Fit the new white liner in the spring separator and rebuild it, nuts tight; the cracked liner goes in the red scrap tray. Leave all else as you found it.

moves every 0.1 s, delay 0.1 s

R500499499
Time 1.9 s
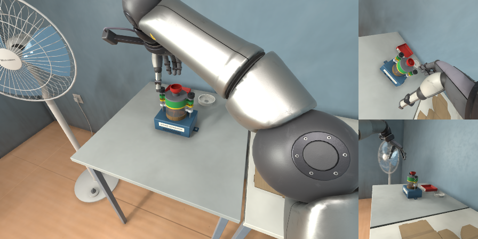C541 R492552351500600500529500596080t513490603i518589604m503590605r489590602e532534274 E517541

R500497499
R500491499e500491500
R499482499e499483500
R499472500e497476500
R499467500e496473500
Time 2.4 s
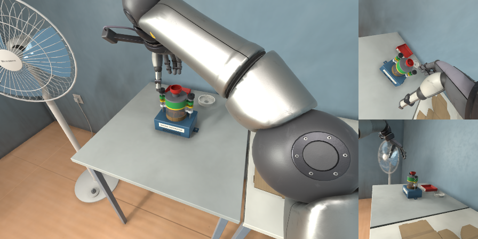C541 R492552351500600500529500596080t513490603i518589604m503590605r489590602e532533274 E517541

R500467500e497471500
R500468499e498471499
R500471499e500472499
R500472499e500473500
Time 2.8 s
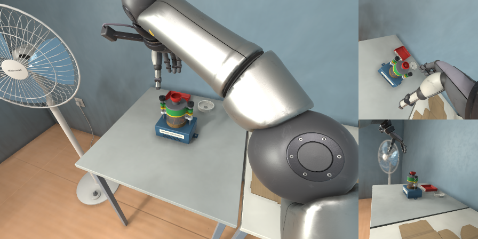C541 R492551351500600500529500596080t513490603i518589604m503590605r489590602e531534274 E517541

R500475500e502473501
R500482500e506475501
hold
hold
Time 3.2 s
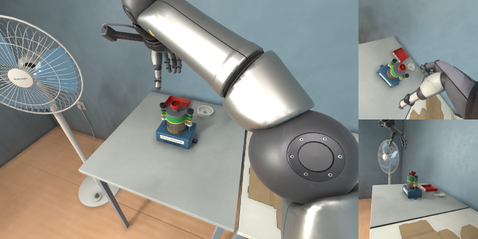C541 R492551351500600500529500596080t513490603i518589604m503590605r489590602e531534274 E517541

hold
hold
E501501
E516509
E545525
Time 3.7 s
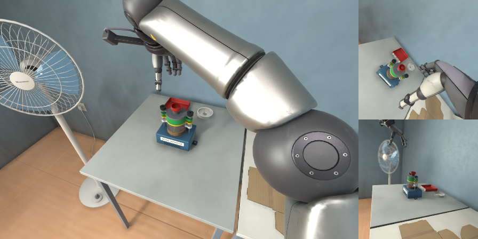C541 R492553351500600500529500596080t513490603i518589604m503590605r489590602e532534274 E517541

E579545
E606560
R499499499 E618567
E611563
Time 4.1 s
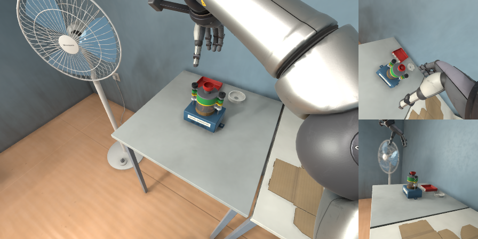C549 R525549351500600500553500585080t513490603i518589604m503590605r489590602e544530266 E532549

E585548
hold
hold
hold
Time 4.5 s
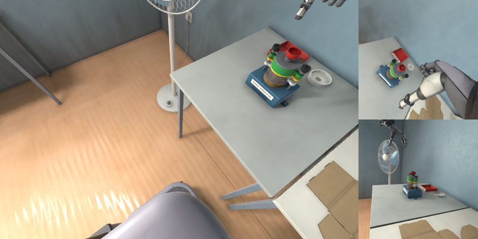C562 R571544336500600500582500557080t513490603i518589604m503590605r489590602e555525250 E555562

hold
hold
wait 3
Rr500496501
Ri501500500m501500500r500476499
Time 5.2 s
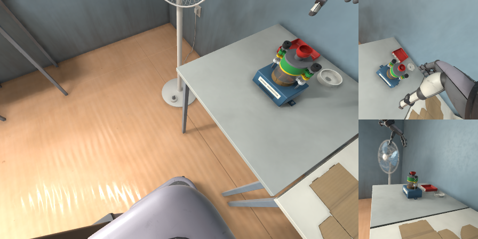C563 R574544334500600500583500555080t513490603i518589604m503590605r489590602e556525249 E557563

Ri502500500r501449481
Rm502500500r502450459
Rr503471459
Rr502493472
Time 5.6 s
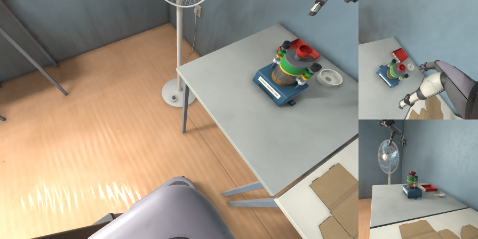C563 R574544334500600500583500555080t513490603i520589604m505590605r492534568e556525249 E557563

hold
Rr500500495
R500499500
R502499500501501499500
R506498502503502497500
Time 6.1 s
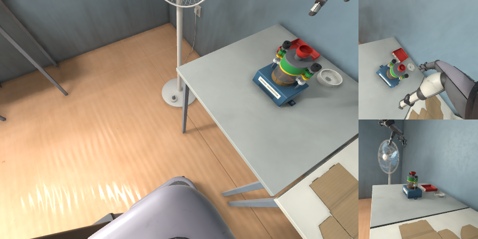C563 R574544334500600500583500555080t513489603i520589604m505590605r492534556e556525249 E557563

R511498503506504495500
R517496506510506493500e509501495
R523494507514508490500e513502493
R528491510518508488500e516502491
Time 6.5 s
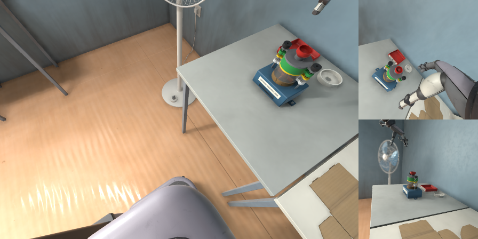C563 R577544335504600505585494552080t513489603i520589604m505590605r491534556e557525248 E557563

R530488511521507486500e518502489
R530485513525506485500e520502486
R528483514529503484500e522503484
R523480515532499484500e524503482
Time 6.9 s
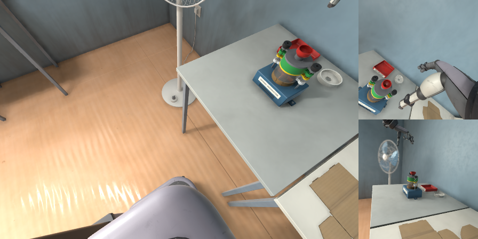C563 R587540340519595525587471541080t513489603i520589604m505590605r491534556e562526245 E557563

R516476515535494485500e526504479
R509470513536488485500e526504476
R503463509537482485500e525503472
R498454503536476484500e523500468
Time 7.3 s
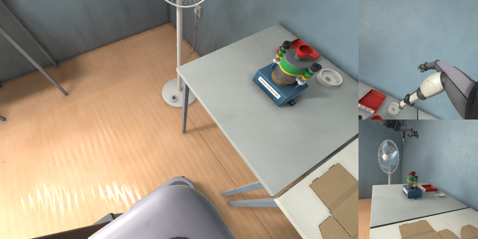C563 R594533346533574558578444528080t513489603i520589604m505590605r491534556e570527239 E557563

R494449495532470484500e521496463
R491451486525465483500e518493458
R489462476514463483500e515491455
R489482468502464485500e512492452
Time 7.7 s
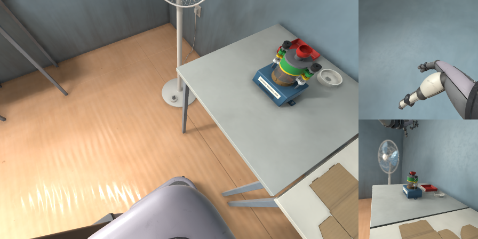C563 R593516346521541589558422523080t513489603i520589604m505590605r491534556e577526228 E557563

R493504461490467487500e510494451
R501526455478472491500
R512545448469480494500e506498451
R524557440462489498500e504500452
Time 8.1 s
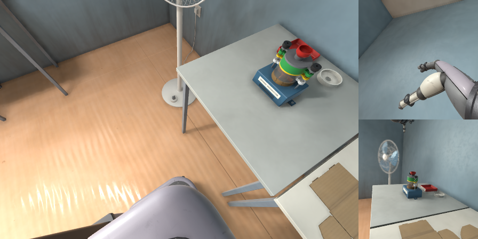C563 R590514335493544590533416543080t513489603i520589604m505590605r491534556e580523213 E557563

R535565433458499501500e502501453
R545567426456509503500e501503456
R551565421457517504500e500505459
R554560418459523505500e499507462
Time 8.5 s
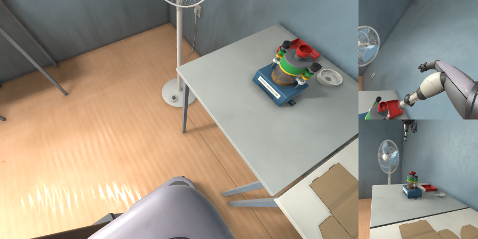C563 R599534314487577563529442576080t513489603i520589604m505590605r491534556e582524198 E557563

R554552417463528505500e499508466
R551544418467530504500e498508469
R546536423472531502500e497507473
R539529429477530501500e497507477
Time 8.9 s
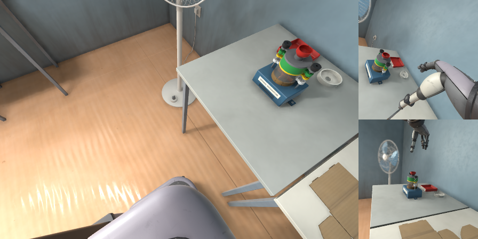C563 R617553287494596528553479582080t513489603i520589604m505590605r491534556e582526186 E557563

R532521438481527500500e497506481
R525516448485523499500e498506485
R519510460489518499500e499505489
R513507473492513499500e499503493
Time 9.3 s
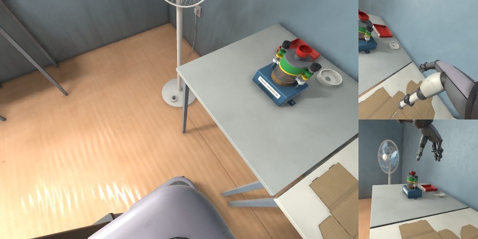C563 R629562265499600507576497564080t513489603i520589604m505590605r491534556e581529178 E557563

R507503485e500502496
R502501493498504499500
hold
hold
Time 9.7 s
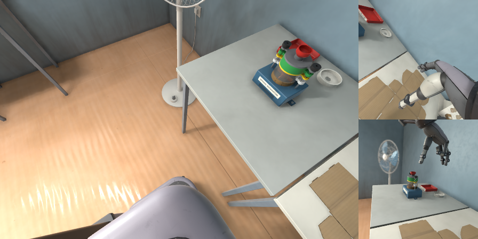C563 R632564257500600500583500555080t513489603i520589604m505590605r491534556e580530176 E557563

R499499501
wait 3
R498499501
R498499502
hold
hold
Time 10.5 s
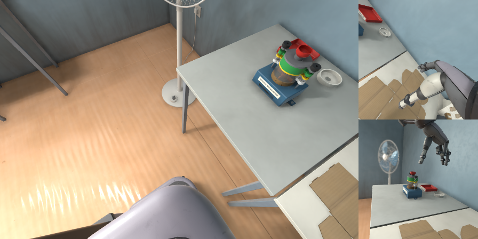C563 R632564257500600500584500555080t513489603i520589604m505590605r491534556e580530176 E557563

hold
hold
B501502500
B502508500
B505517499
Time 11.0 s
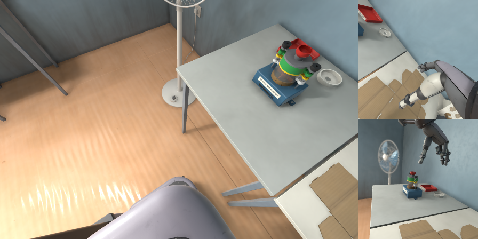C563 R632564257500600500584500555080t513489603i520589604m505590605r491534556e580530177 E557563

B508526498
B511534498
B512542497
B514549497
